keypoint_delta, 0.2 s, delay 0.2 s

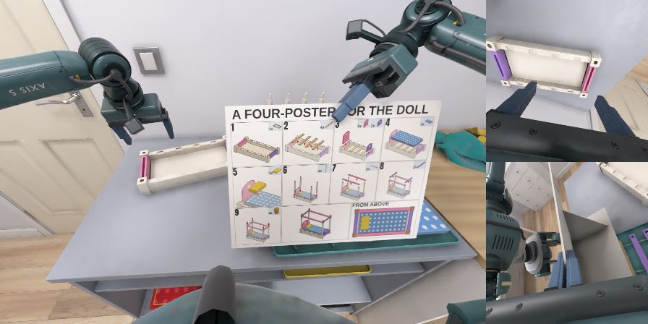R 183 177 336, -65 65 -40, -5 49 87, 3. L -249 289 426, -6 94 32, -97 2 -23, 98. Base. Head -6 42. Camera 508, 0 67 75, 100 0 0

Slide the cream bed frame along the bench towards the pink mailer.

R500500500500501504500496496 L541568564511506472494506481 B500500500 E501500
